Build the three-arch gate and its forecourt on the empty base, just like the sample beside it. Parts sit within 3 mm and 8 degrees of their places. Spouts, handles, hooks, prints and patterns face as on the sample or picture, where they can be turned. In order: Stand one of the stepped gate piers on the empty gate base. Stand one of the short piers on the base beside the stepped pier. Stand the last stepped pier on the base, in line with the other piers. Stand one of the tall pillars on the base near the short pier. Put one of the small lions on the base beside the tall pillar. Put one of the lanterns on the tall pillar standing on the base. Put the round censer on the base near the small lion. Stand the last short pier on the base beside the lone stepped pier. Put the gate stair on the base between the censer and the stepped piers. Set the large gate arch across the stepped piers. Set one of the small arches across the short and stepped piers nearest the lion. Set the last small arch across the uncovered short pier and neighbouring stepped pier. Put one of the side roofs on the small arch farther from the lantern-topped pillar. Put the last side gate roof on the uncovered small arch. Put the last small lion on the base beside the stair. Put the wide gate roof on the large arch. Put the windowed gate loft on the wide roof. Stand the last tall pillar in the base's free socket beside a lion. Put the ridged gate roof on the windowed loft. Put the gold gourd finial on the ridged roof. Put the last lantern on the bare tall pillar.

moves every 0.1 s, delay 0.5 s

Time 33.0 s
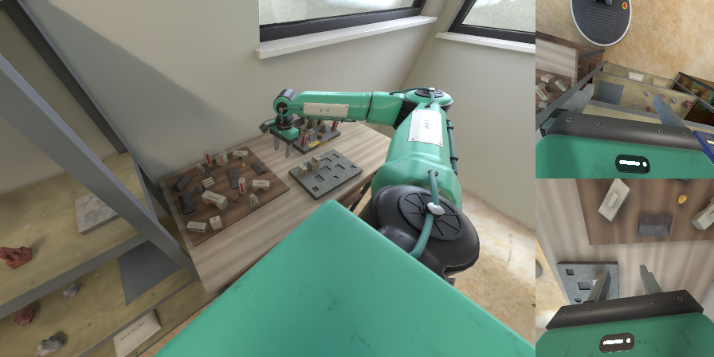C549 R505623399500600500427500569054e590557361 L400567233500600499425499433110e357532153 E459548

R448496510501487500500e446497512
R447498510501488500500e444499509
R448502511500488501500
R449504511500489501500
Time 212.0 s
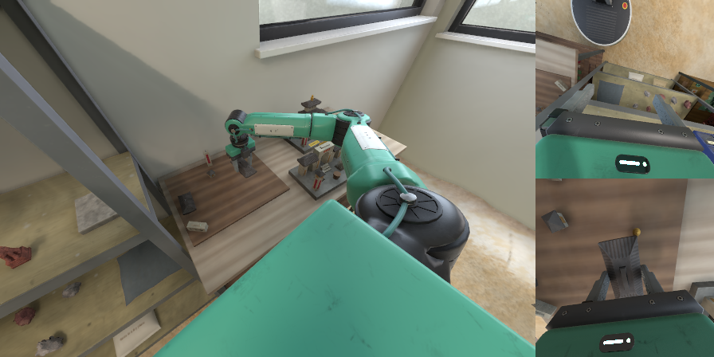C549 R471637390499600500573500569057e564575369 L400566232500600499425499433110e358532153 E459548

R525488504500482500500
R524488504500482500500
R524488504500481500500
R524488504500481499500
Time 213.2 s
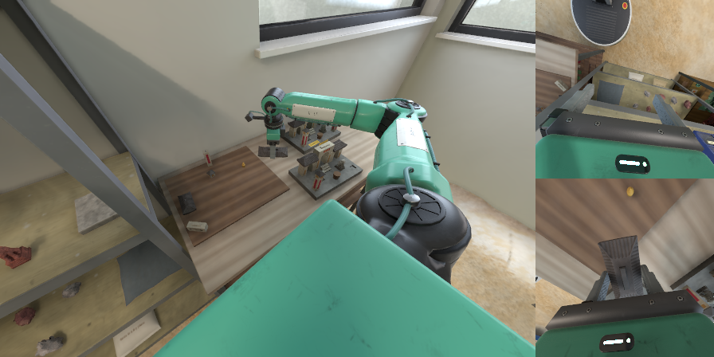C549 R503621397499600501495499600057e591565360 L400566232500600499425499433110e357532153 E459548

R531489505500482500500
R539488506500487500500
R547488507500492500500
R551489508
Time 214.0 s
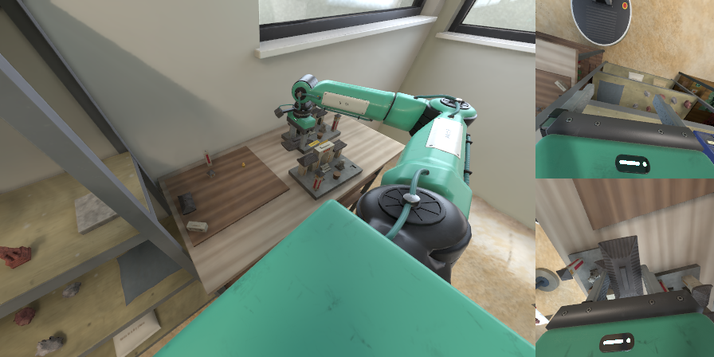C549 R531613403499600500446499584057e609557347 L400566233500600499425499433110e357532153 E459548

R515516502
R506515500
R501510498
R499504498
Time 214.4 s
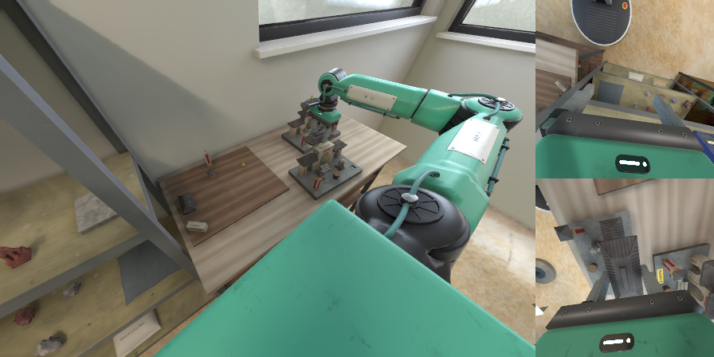C548 R552611407499600500445499583057e617553338 L400566233500600499425499433110e357532153 E459548

hold
hold
hold
hold
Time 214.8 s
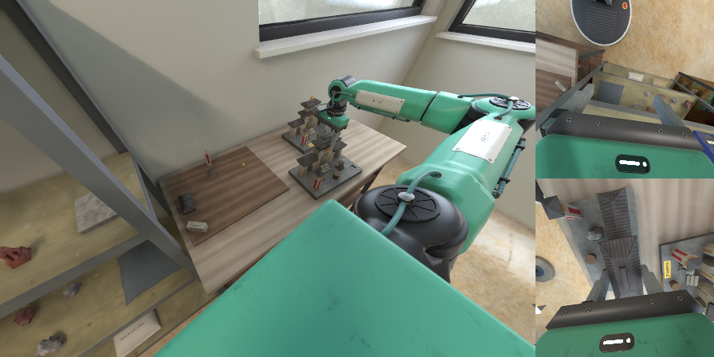C549 R558618409499600500445499583057e618552336 L400566233500600499425499433110e357532153 E459548

hold
R499497498
hold
hold
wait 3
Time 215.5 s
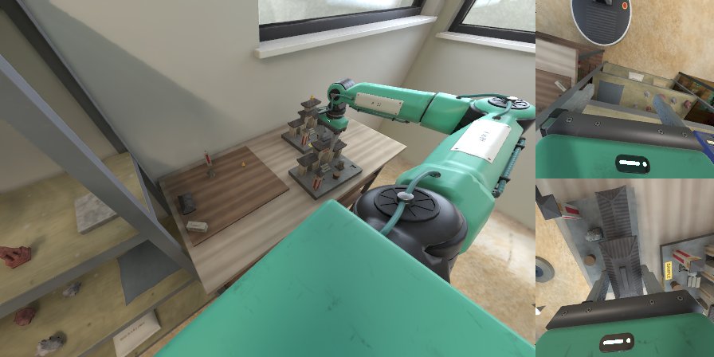C549 R558619408499600501445499583057e618553337 L400566233500600499425499433110e357532153 E459548

hold
R500500499
R500502499
R499503498
R499504498
R500503499
R500503499
R500503498500499500500
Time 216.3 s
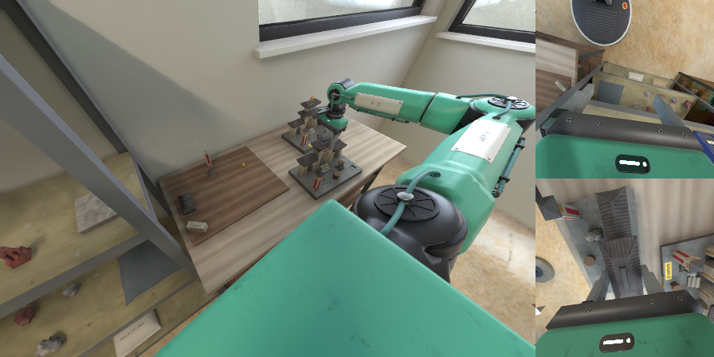C549 R558619408499600501445499583057e618553337 L400566233500600499425499433110e357532153 E459548

R500503498
R500502499500500500500
hold
R500500499
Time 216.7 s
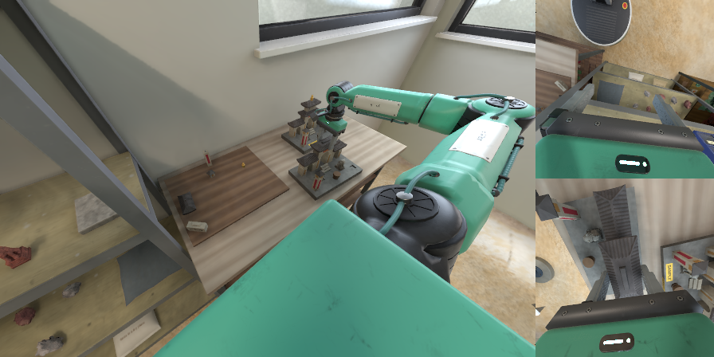C549 R558622408499600501445499583057e618553337 L400566233500600499425499433110e357532153 E459548

hold
hold
R500499499
hold
hold
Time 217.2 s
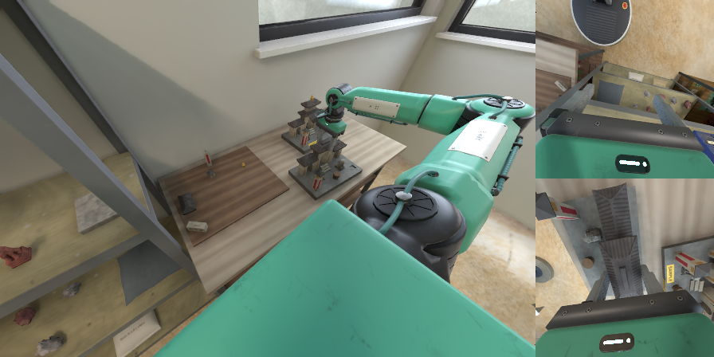C548 R558623408499600500444499583057e618553337 L400566233500600499425499433110e357532153 E459548

hold
hold
hold
hold
hold
R500499499500500500510
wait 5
R500489498
R497480496
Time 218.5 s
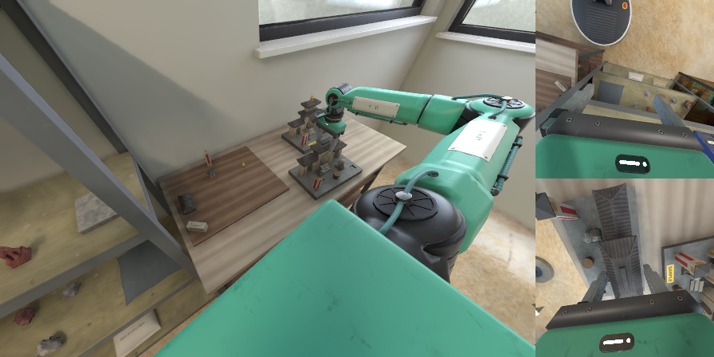C549 R558623409499600500444500583067e618553337 L400566233500600499425499433110e357532153 E459548

R487479489500497500500
R476482482500493500500
R470487478500487500500
R467492477500483500500
R467496476500482500500
R468498476500482500466
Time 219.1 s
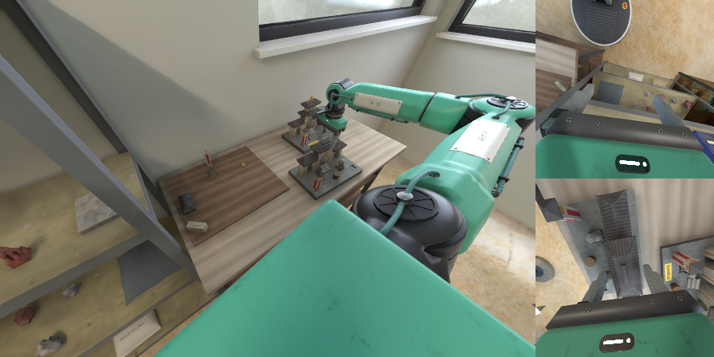C549 R555617407499600500443499582067e618553337 L400566233500600499425499433110e357532153 E459548

R468499477500482500500
R469500478500481500500
R469500478500481500500
R470501478500482500500
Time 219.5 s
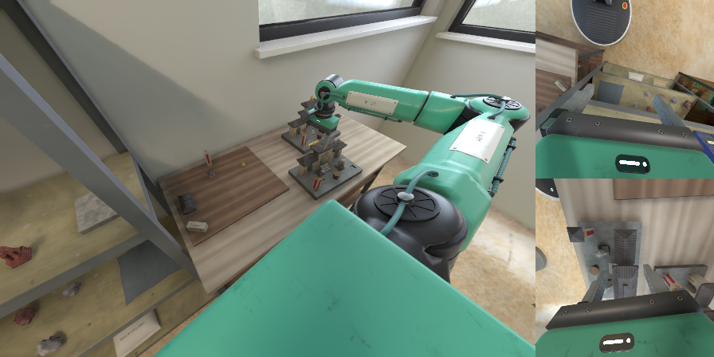C549 R541613397499600500425499567067e616554340 L400566233500600499425499433110e357532153 E459548

R471502478500482500500
R471502479500482500500
R471502479500482500500
R471503479499481500500
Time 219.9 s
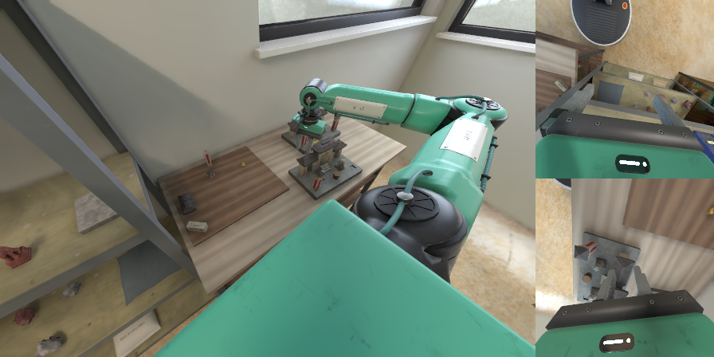C548 R527613387500600501409499542033e611557345 L400566233500600499425499433110e357532153 E459548

R472503479499481500500e479508516
R472503480500482501500e479505515
R472503480500482501500
R472503480500482500500
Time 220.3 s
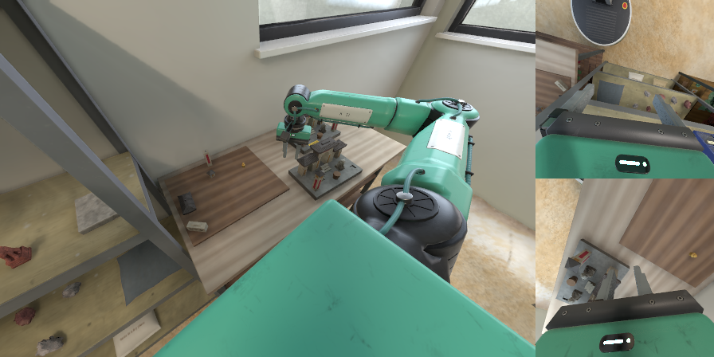C548 R514614378500600501401500516033e604561351 L400566233500600499425499433110e357532153 E459548

R472504480500482500500
R472505480500481500500
R472505480500481500500
R472505480500482500500
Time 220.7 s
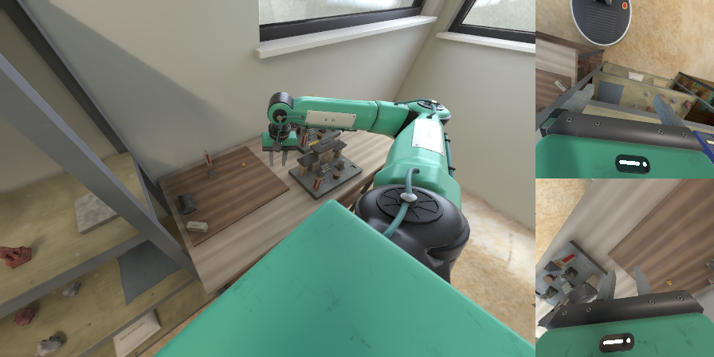C548 R501616369499600500401499487033e594564358 L400566233500600499425499433110e357532153 E459548

R472505480500482500500
R472505480500482500500
R472506480500482501500
R472507479500482501500
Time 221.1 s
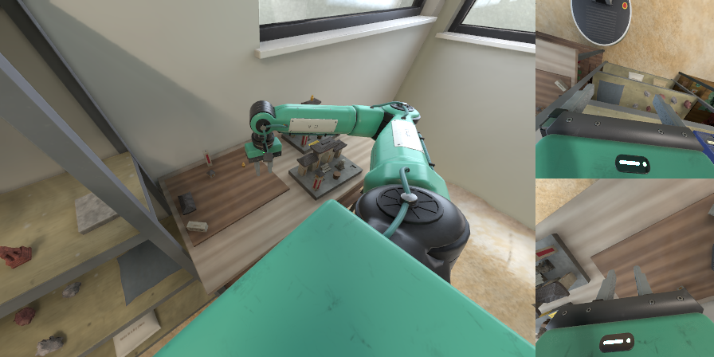C549 R488619360500600500409500459033e582569364 L400566233500600499425499433110e357532153 E459548

R472507479500481500500e464508507
R472507480500481500500e463506506
R471508480500482500500
R471509479500482500500
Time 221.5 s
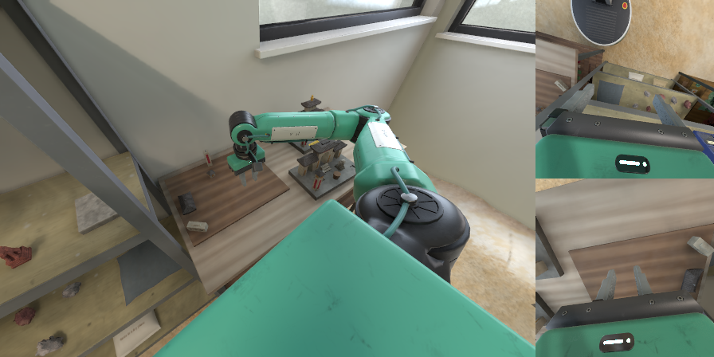C549 R476621352500600500424500435033e568574369 L400566233500600499425499433110e358532153 E459548

R471509479500482501500
R470510479500482501500
R470512478500482500500
R470513478500482500500
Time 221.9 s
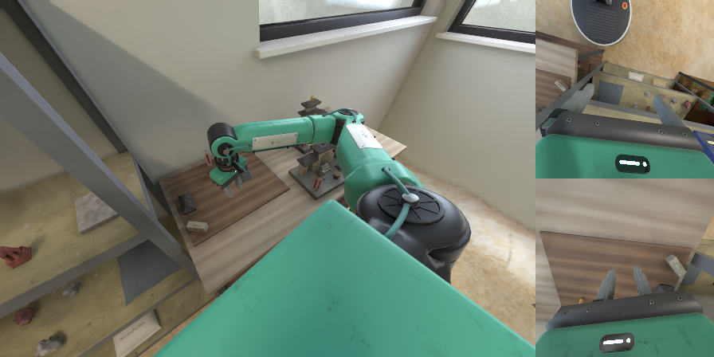C549 R463625342500600500445500416033e551577371 L400566232500600499425499433110e358532153 E459548

R472515480500483500500
R476517482500486501500
R483520487500493501500
R490520492
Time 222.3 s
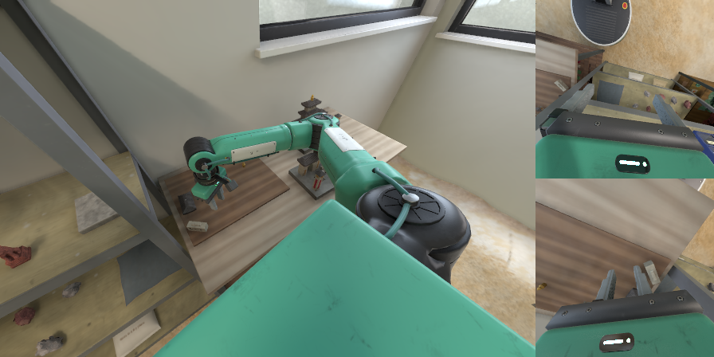C548 R449630333500600500471500404033e535581371 L400566232500600499425499433110e358532153 E459548

R496516496
R499510499
R501505500
hold
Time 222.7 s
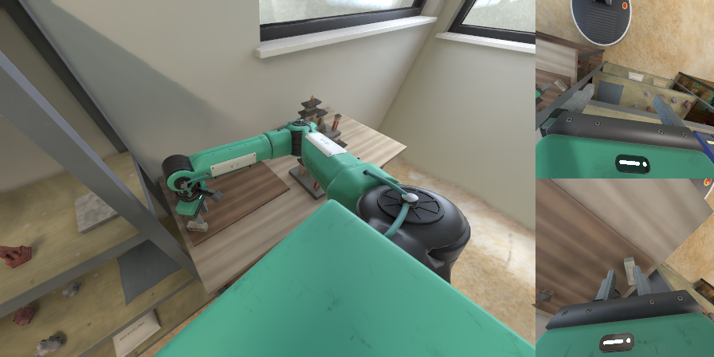C548 R438638325500600500490500400033e522585368 L401566232500600499425500433110e358532153 E459548

hold
hold
hold
hold
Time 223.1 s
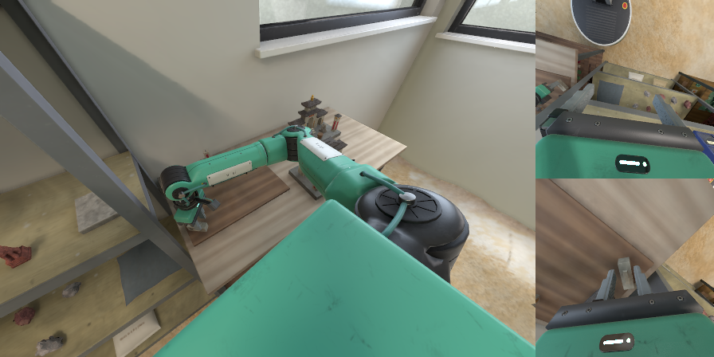C548 R437643324500600500490500400033e520588367 L401566232500600499425500433110e358532153 E459548

R503500501
hold
hold
hold
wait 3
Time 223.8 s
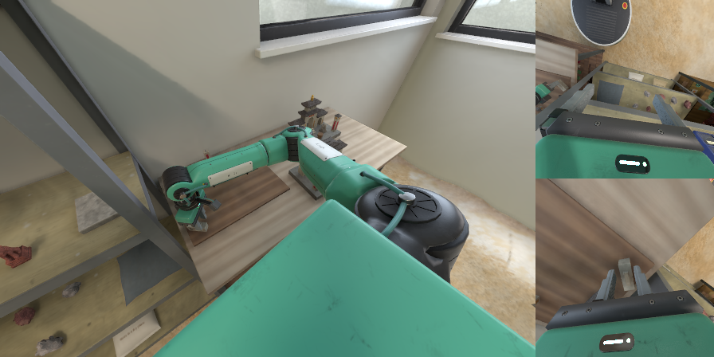C548 R437644325500600500490500400033e521588367 L401566232500600499425500433110e358532153 E459548

R501505499500499500500
R500510499
R501510499
R501507499
R501508500
R501509500
R501507500
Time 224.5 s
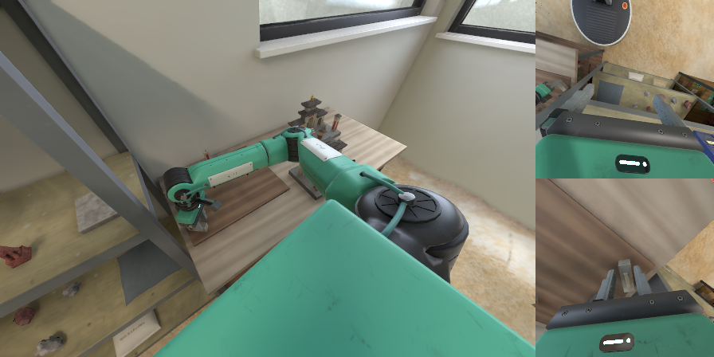C548 R437646324500600500491500400033e521589366 L401566232500600499425500433110e358532153 E459548

R501503500
R501501500
R501500500500500500466
hold
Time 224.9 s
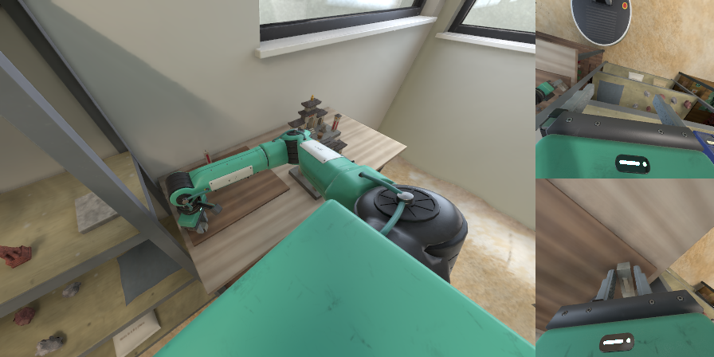C548 R437650324500600500491500400033e521591366 L401566232500600499425500433110e358532153 E459548

hold
hold
hold
hold
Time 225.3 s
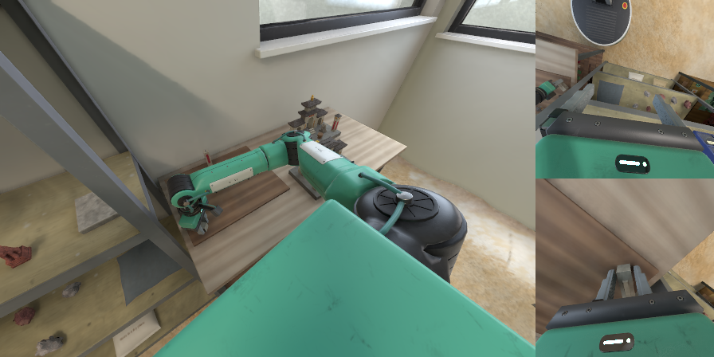C548 R437651324500600500491500400023e521592366 L401566232500600499425500433110e358532153 E459548

R503488500
R506478502500501500500
R514472509500505501500
R524471515500510501500
R529474519500514500500
R530478520500517500500
R530480519500518500500
